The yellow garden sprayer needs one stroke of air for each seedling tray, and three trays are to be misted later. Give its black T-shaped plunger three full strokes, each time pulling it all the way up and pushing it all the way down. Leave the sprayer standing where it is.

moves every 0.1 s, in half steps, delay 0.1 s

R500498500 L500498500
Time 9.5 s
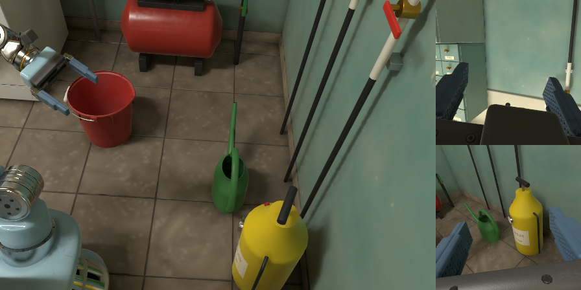C552 R455694299569519570571499430094e335672252 L432671414585528456550481585094e315686409

L507502497504500503500
L518508492507502506496
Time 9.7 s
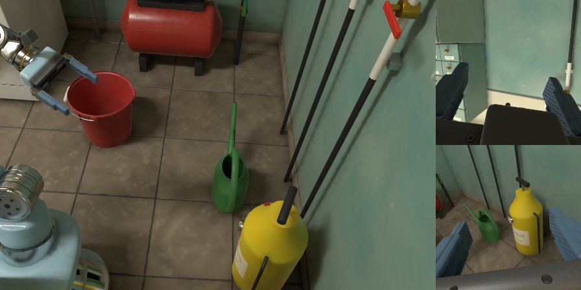C552 R455694299569519570571499430094e335672252 L432671414585528456550481585094e315686409

L543520482514506509500
L569536472523510515497
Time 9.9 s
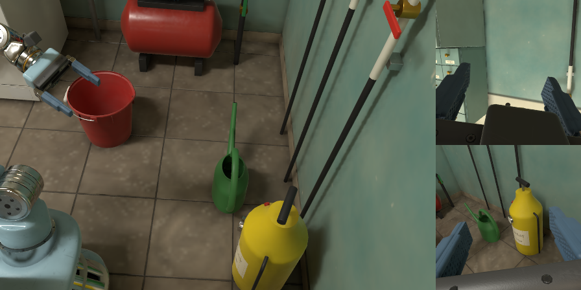C552 R455694299569519570571499430094e335672252 L434672413584532457551479583090e316684409

L589546464532512521500
L596550461534514522496
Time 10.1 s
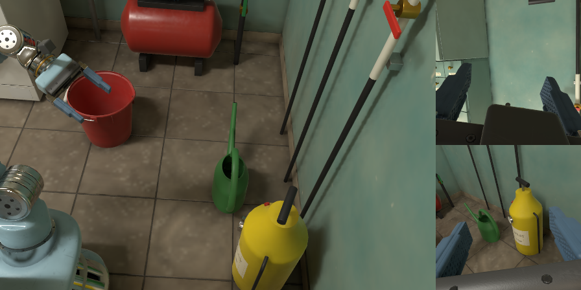C552 R455694299569519570571499430094e335672252 L442676410580541457556475579087e321680411

L598552461535514518500
L598552461534516515497
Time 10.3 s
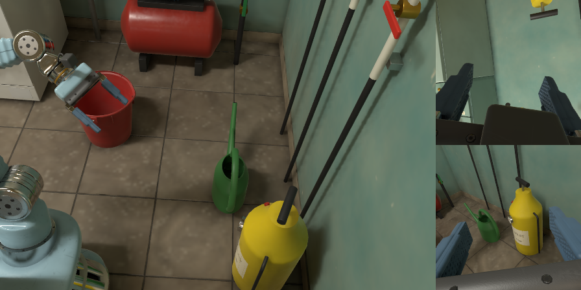C552 R455694299569519570571499430094e335672252 L452682406575552458562470573083e330672412

L598550461534518513500
L600550462532518511496
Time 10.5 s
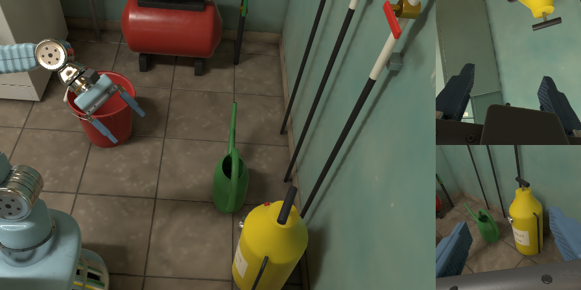C552 R455694299569519569571499429094e335672252 L461687403569561461567465565080e340666413

L600550462533518507500
L600548462534520505497
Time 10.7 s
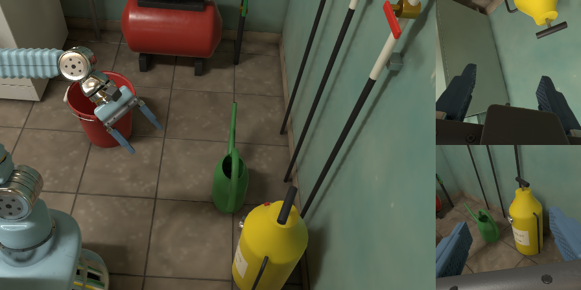C552 R455694299569519569571499429094e335672252 L472692399564568464573461556076e352662414

L602548462532520503500
L602548464531520498497
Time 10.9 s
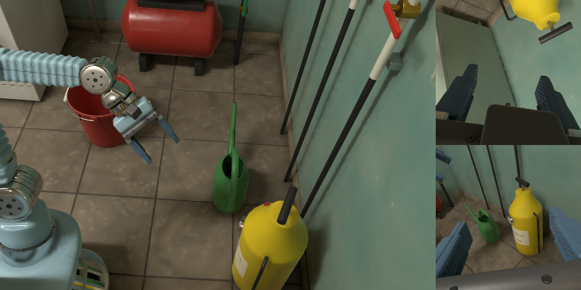C552 R455694299569519569571499429094e335672252 L482698395560573467578457546073e364659415

L602548464531520496500
L604546465534520495496
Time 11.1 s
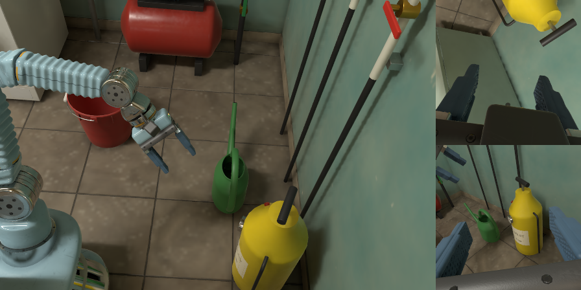C552 R455694299569519569571499429094e335672252 L492703391558576471581452535070e376658416

L604546465533518491500
L603546467533518487497
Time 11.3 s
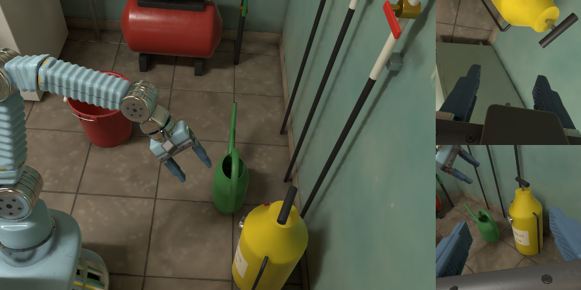C552 R455694299569519569571499429094e335672252 L503708388557579476582448523066e388658416

L605548467534518485500
L605546467534518483496
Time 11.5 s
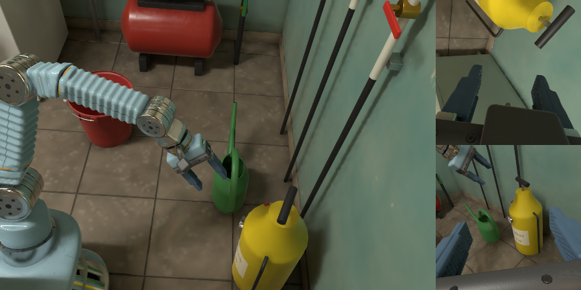C552 R455694299569519569571499429094e335672252 L513713384559579481581443512063e399660415

L604546471533516480500
L604546473533514478500
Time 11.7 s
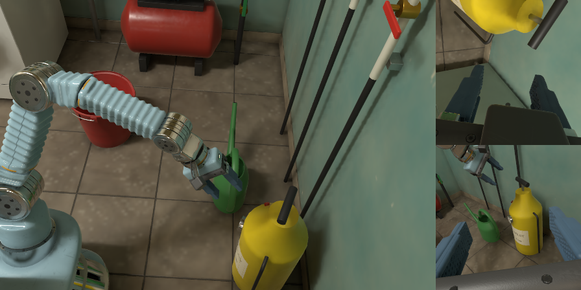C552 R455694299569519569571499429094e335672252 L524719381562578487578438500059e409663413

L597546477531514478500
L588542482531512478497
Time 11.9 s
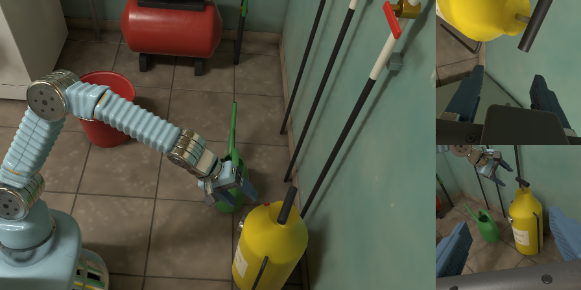C552 R455694299569519569571499429094e335672252 L534724378566575492574434489059e419666410

L568534490525508481500
L546522495515504485500
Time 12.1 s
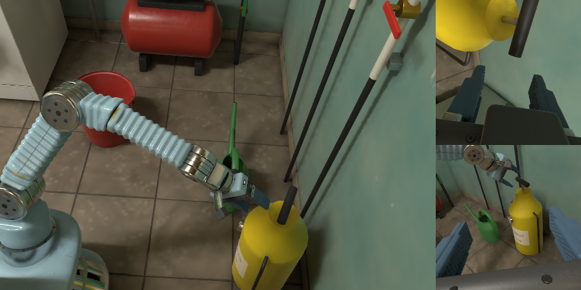C552 R455694299569519569571499429094e335672252 L543728377571571496569431478056e426669406

L524510501508502489500
hold
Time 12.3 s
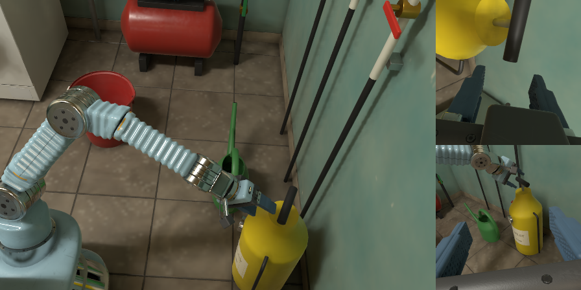C552 R455694299569519570571499430094e335672252 L547731376573568498565429475056e430671402

hold
hold
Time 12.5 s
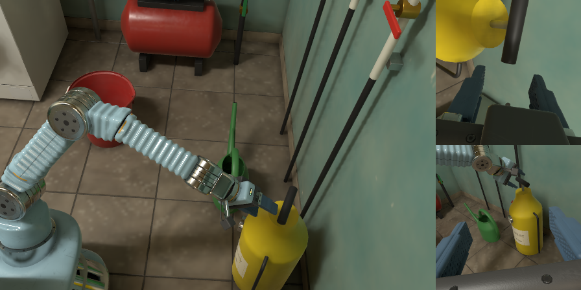C552 R455694299569519570571499430094e335672252 L547731376574567499564428474056e430671401

hold
hold
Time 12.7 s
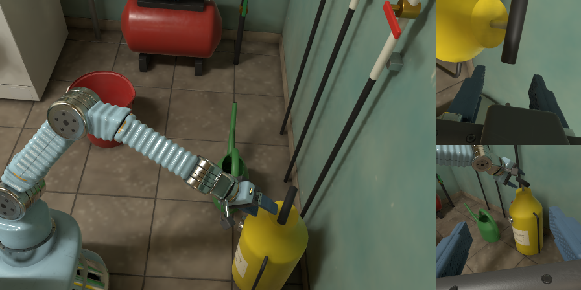C552 R455694299569519570571499430094e335672252 L547731376574567499564428474056e430671401

L498494502
L498492502
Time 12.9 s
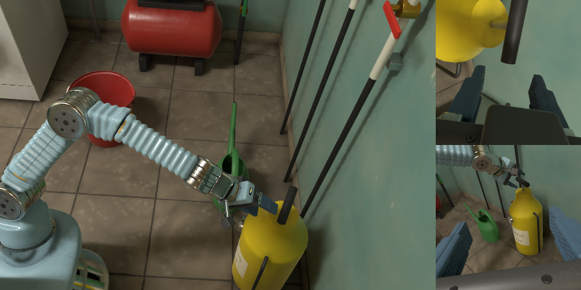C552 R455694299569519570571499430094e335672252 L547731376574567499564428474056e430671401

hold
hold
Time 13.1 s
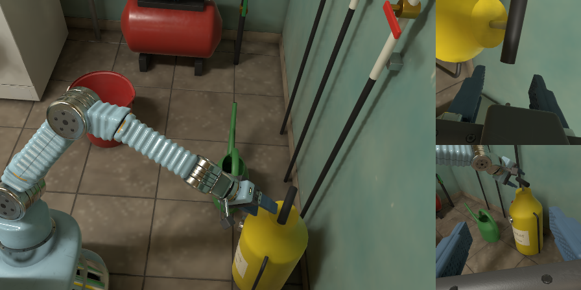C552 R455694299569519570571499430094e335672252 L547731376575567499564428474056e430671402

hold
L513508505
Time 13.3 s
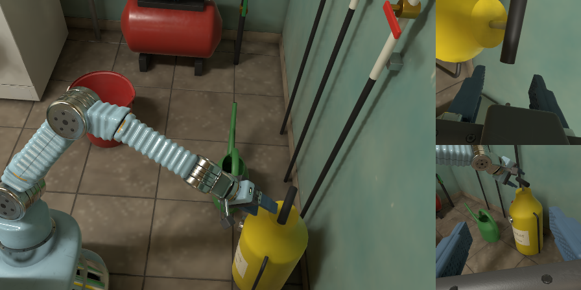C552 R455694299569519570571499430094e335672252 L547730376574567499564428474056e430671402

L529522510
L549540512502500500500
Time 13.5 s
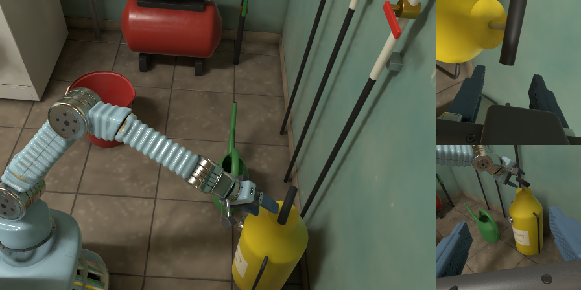C552 R455694299569519570571499430094e335672252 L549732377574567499564428474056e431671401

L561548513
L561552509
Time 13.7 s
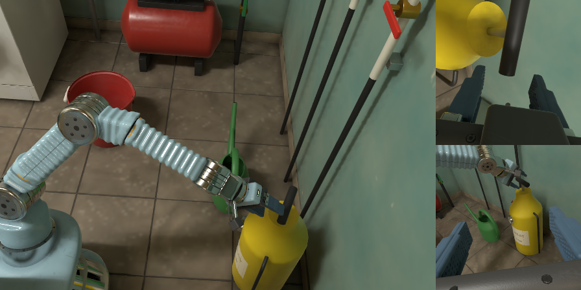C552 R455694299569519570571499430094e335672252 L554736378574567499565428473056e435675401

L554544505
L539532500
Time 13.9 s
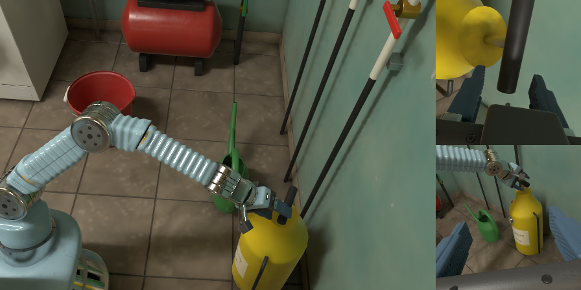C552 R455694299569519570571499430094e335672252 L560742379574567500565429473056e441680400

L524518501
L510506500
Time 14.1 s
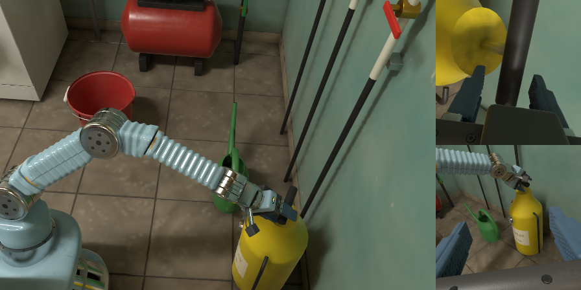C552 R455694299569519570571499430094e335672252 L564745379574567500565429473056e445685399

hold
L500496500
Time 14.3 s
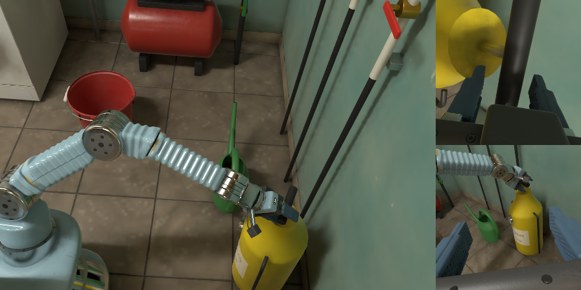C552 R455694299569519570571499430094e335672252 L565746379574567500564428473056e446686399

L500496502500500500460
L500496502500500500460
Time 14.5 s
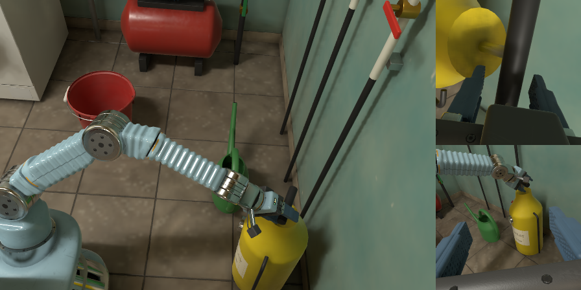C552 R455694299569519570571499430094e335672252 L565746379574567500564428473055e446686399

L498496500500500500460
L498496500500500500466
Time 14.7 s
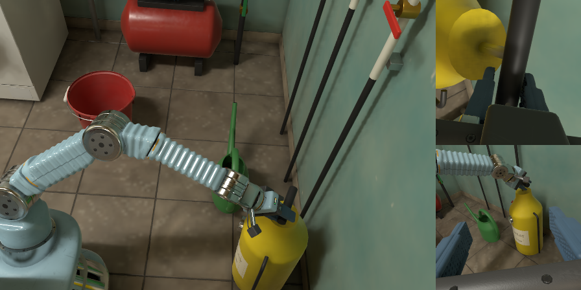C552 R455694299569519570571499430094e335672252 L565746379574567499564428473029e446686399

hold
hold
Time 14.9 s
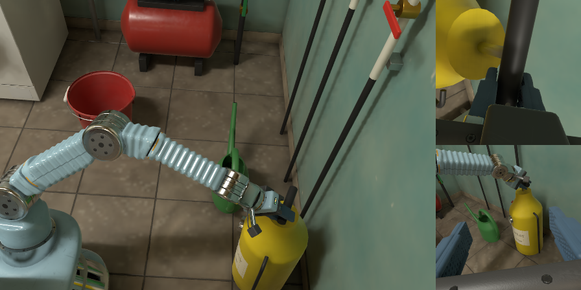C552 R455694299569519570571499430094e335672252 L565746379574567500564428473028e446686399

hold
hold
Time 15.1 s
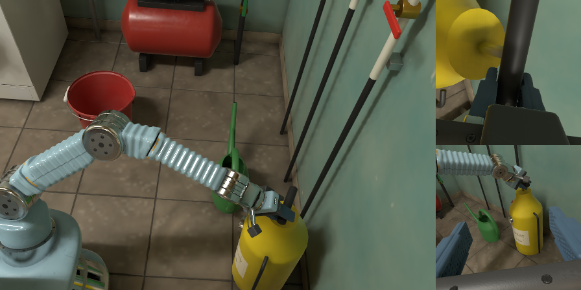C552 R455694299569519570571499430094e335672252 L565746379574567500564428473028e446686399

L498484500
L498464500
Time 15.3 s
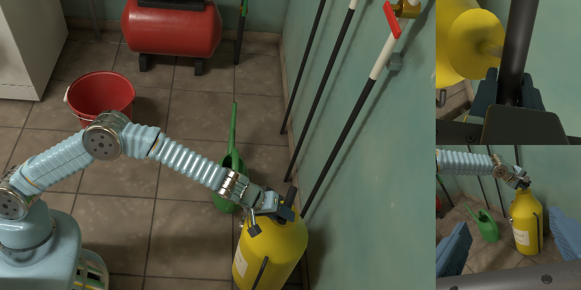C552 R455694299569519570571499430094e335672252 L565746379574567500564429473028e446686399

L500428500
L500400498
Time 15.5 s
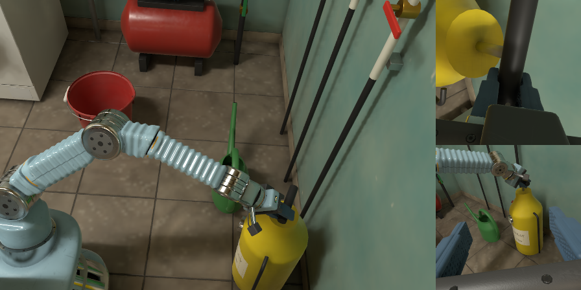C552 R455694299569519570571499430094e335672252 L565742379574568500565429473025e446686399

L502380498
L502372498
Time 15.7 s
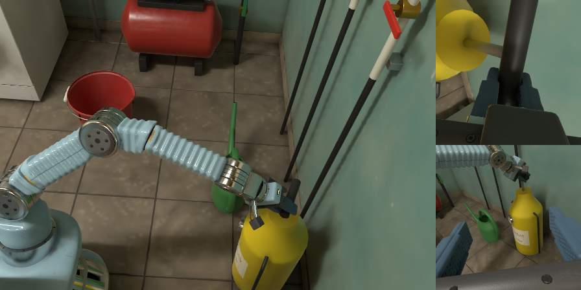C552 R455694299569519570571499430094e335672252 L565733379573568500565430472025e445684400

L502372498
L502380498
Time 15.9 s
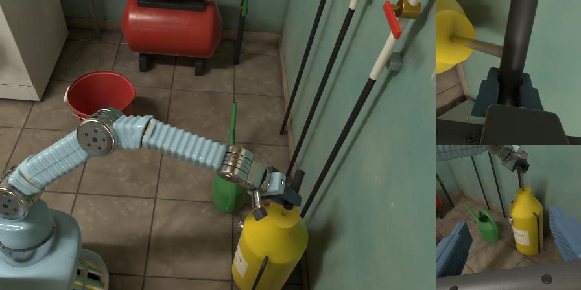C552 R455694299569519570571499430094e335672252 L565721379573568500566430472025e444683399

L502402498
L500424498
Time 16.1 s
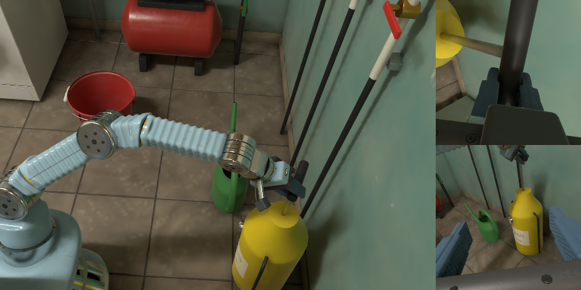C552 R455694299569519570571499430094e335672252 L565711379573568500566430472025e444684397

L502448498
L502466498
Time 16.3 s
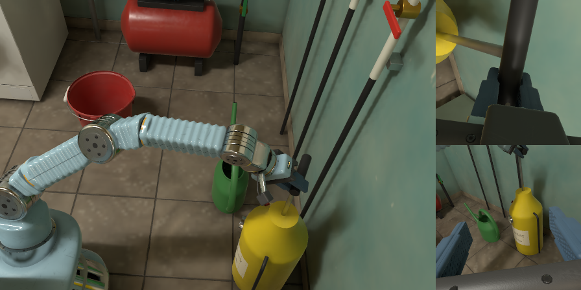C552 R455694299569519570571499430094e335672252 L565705379573568499566430472025e445684395

L502478498
hold
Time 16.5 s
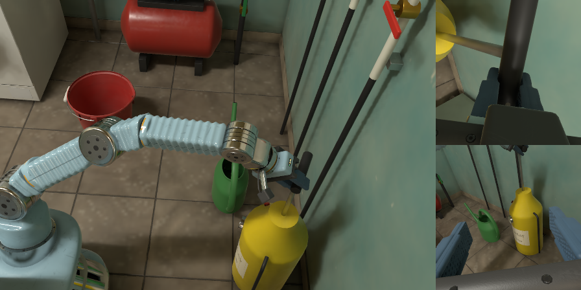C552 R455694299569519570571499430094e335672252 L565703379573568500566430472025e446685394

hold
hold
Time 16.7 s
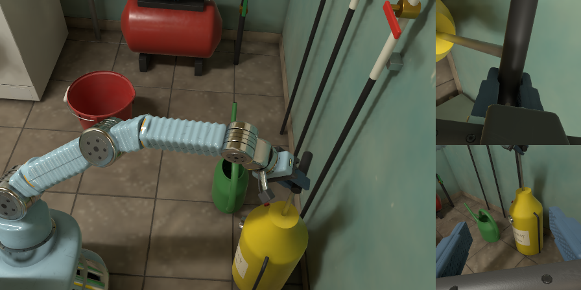C552 R455694299569519570571499430094e335672252 L565703379573568500566430473025e446685393

L500504500
L500524500
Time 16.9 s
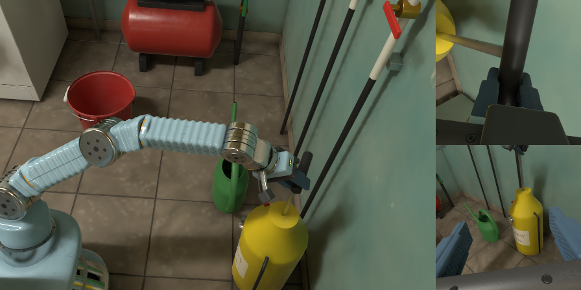C552 R455694299569519570571499430094e335672252 L565703379573568500566429473025e446685393

L502562500
L502592500
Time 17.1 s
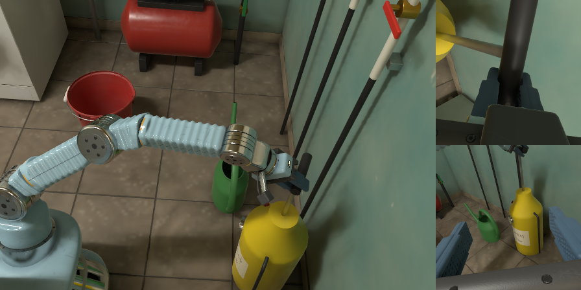C552 R455694299569519570571499430094e335672252 L565706379574567500565429473025e445684394

L500612502e495500525
L500616502e502508519
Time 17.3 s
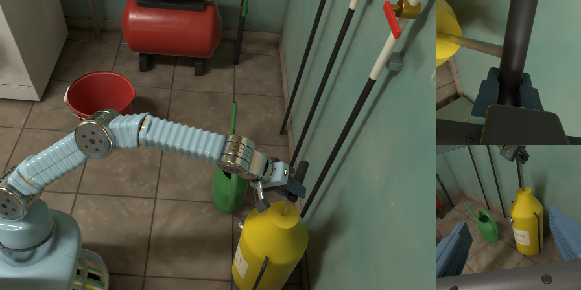C552 R455694299569519570571499430094e335672252 L565715379575567500564428473025e444683397

L500618502e510514510
L500612502
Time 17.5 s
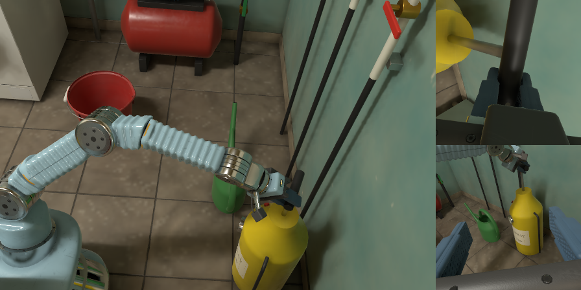C552 R455694299569519570571499430094e335672252 L565727379575566499564428473025e443683399

L500598502
L500578502
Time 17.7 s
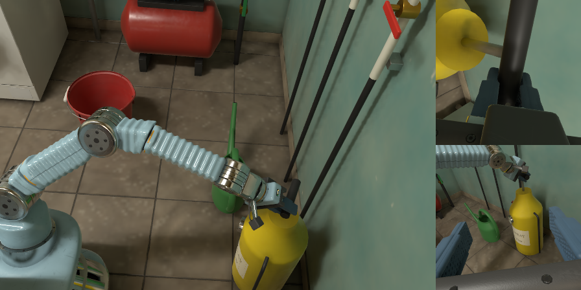C552 R455694299569519570571499430094e335672252 L565738379575566499564428474025e444684400

L500550502
L500528502
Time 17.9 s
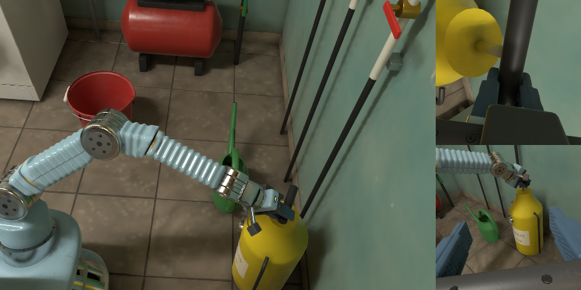C552 R455694299569519570571499430094e335672252 L565745379575567499564428474025e446685399

L500502502
L500482502
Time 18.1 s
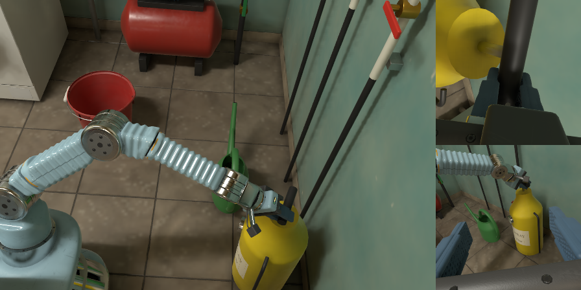C552 R455694299569519570571499430094e335672252 L565745379575566499564428474025e446686398

L500444502
L502400502
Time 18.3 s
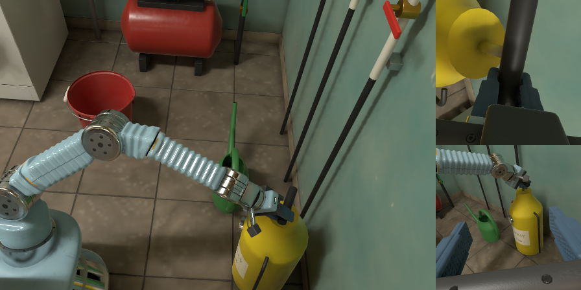C552 R455694299569519570571499430094e335672252 L565745379574567499565429473025e446686399

L502374502
L502368502
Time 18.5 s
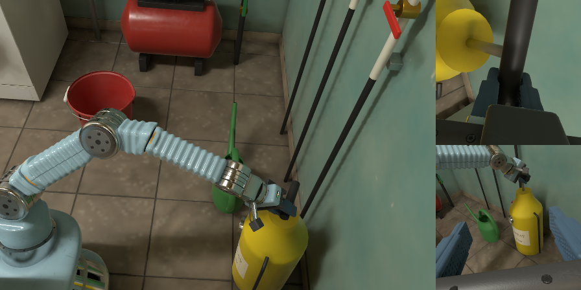C552 R455694299569519570571499430094e335672252 L565735379573568499566430473025e445685399

L502368502
L502372502
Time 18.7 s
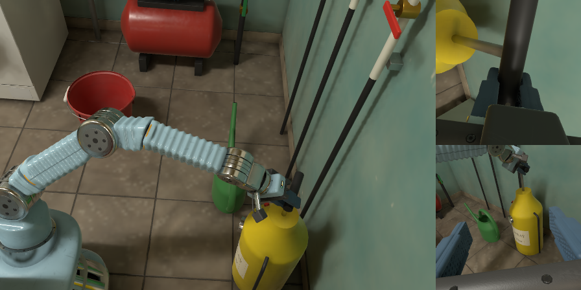C552 R455694299569519570571499430094e335672252 L565723379573569499566430473025e444684399

L502390502
L502412502
